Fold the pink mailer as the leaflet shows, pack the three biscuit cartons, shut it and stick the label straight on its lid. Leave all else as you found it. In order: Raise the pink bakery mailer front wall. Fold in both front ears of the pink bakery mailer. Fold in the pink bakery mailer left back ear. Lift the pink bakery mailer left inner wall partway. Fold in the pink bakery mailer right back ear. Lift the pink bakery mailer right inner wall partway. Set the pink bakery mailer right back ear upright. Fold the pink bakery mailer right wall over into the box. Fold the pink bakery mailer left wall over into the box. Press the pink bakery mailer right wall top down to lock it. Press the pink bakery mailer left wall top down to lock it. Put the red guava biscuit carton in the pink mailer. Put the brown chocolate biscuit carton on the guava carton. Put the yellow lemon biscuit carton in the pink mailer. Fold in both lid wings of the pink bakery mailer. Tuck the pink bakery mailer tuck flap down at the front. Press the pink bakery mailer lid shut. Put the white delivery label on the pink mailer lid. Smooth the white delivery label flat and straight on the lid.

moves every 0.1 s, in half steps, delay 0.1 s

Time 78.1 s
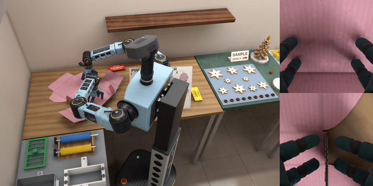C547 R415824588494600504557500582013t519487620i519517614m481517614r481483615e492746584 L431829540500600500558500582081t519548631i519451631m481452631r481548631e427757465

Rt500507503i500495502m500495502r500505502
Rt500507503i500495502m500495502r500505502
Rt500507503i500495502m500495502r500505502
Rt500508503i500495502m500495502r500505502
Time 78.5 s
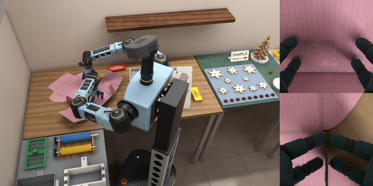C547 R415824588494600504557500582002t519494623i519512616m481512616r481488617e492746584 L431829540500600500558500582081t519549631i519451631m481452631r481548631e427757465

Rt500505503i500495502m500495502r500505502
Rt500501503i500495501m500495501r500505501
Ri500495501m500495501r500505501
R503498497i500495501m500495501r500505501 L501506496
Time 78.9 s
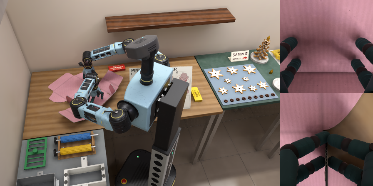C547 R415824588494600504557500582000t519497628i519508619m481508619r481492619e492746584 L431829540500600500558500582081t519549631i519451631m481452631r481548631e427757465

R506498496i500495501m500495501r500505501 L501522496
R511492493502500505500i500495501m500495501r500505501 L501528496
R517486487505500508500i500495501m500495501r500505501 L501524496
R525478484510500514500i500495501m500495501r500505501 L501520496
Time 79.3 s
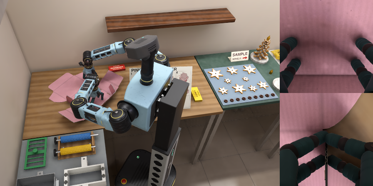C547 R416823588493600505557500582000t519496629i519506621m481508622r481492623e493745585 L432830540500600500558500582081t519548631i519451631m481451631r481548631e428758465

R532470477513500517500i500495501m500495501r500505501 Li500501500m500501500r500501500
R537466473515500523500e554460539 Le504508501
R543464469517500523500 Li500501501
R549468465517500523500 Lt500500501m500501501
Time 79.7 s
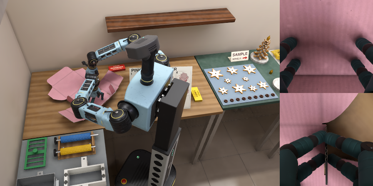C547 R420819585482598513558500582000t519495629i519504623m481508626r481492626e500741591 L432831540500600500558500582081t519549631i519451630m481451630r481548631e428758465

R552474462517500523500t499507497i500495501m500495501r500505501
R553484460516500525500t498511495 Lr500502501
R553492460516500525500t498514493r500505501 Lm500502501
R553500460517500523500t498517491i500495501m500495501r500505501 Li500502501
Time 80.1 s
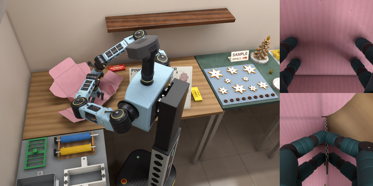C547 R428814580469592522558500582000t519495630i519504626m481509629r481493628e509736596 L432830540500600501558500582081t519548631i519451631m481451631r481548631e428758465

R550506463515500523500t499511494i500494499r500505500
R544512467512500519500t500506497i500494499m500495501r500506501 L501518498
R537514473511500517500 L501514498t500499500
R527514480507500511500 L501510498r500502500
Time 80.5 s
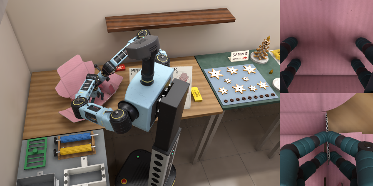C547 R436815574456584530557500582000t518496629i519506628m481510632r481495631e516738599 L432830540500600500558500582081t519549631i519451631m481451631r481548631e428758465

R517510487 Lm500502501
Rt500503498i500490495r500495499 Lr500503500
hold
Ri500492496r500494499
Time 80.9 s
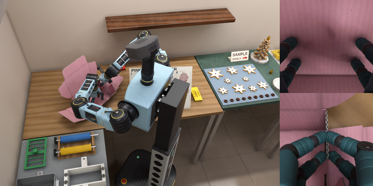C547 R438816572453583532557501582000t518495629i519504627m481509632r481491632e517739599 L432830540500600500558500582081t519549631i519451631m481451631r481548631e428758465

Ri500494497m500495498r500497499
Rt500506498i500496498r500504498
Rt500505498m500495498r500506498
Rt500510496 Lt500496500i500504500m500504500r500499500
R503504497t500512494m500494497r500508497 Lt500490492i500512488m500512488r500488487
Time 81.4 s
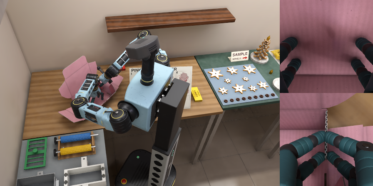C547 R438816572454583532557501582000t519494630i519503627m481507632r481491630e517739599 L432830540500600500558500582081t519549631i519452631m481452631r481548631e428758465

R507506494t500508496r500511496 Lt500488488
R511506493499500497500t500506497r500511495 Lt500482483i500518483m500518484r500482483
R514508492t500504498i500495498r500512494 L501498496t500486486i500513486m500513486r500487487
Ri500492497r500512494 L491462488t500495498i500506498m500506498r500494498
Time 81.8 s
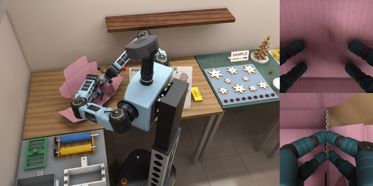C547 R439816572454583532557501582000t519496629i519505627m481509632r481494630e517739599 L431832540500600500558500582045t519530615i519469616m481469617r481531616e428758465

R509506493 L477418481501498503500t500500499i500502497m500502497r500498497
L458390463507498511500t500499499i500503499m500503499r500497499
R504506495499500496500t500504498i500494497r500501499 L443386447514498520500t500491493i500513493m500513493r500488493
Rt500504498i500491496r500502498 L427408426518500526500t500497496i500502496m500502496r500498497
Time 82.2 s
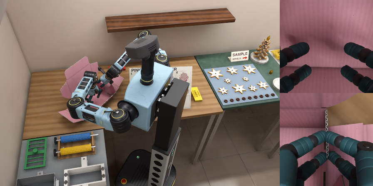C547 R440816571454583532557501582000t519494629i519504627m481509632r481494630e517739599 L426818536495600504557500582037t519527613i519474613m481474613r481526613e422751458

Rr500503498 L413434411518500526500t500497498i500505497m500505497r500495497
Rt500505498r500507496 L415472407512500519500t500500498i500499498m500499498r500501498
Rt499508497i500491497r500510495 L425506415t500502500i500497500m500497500r500503500
Rt500506498r500512494 L448538438
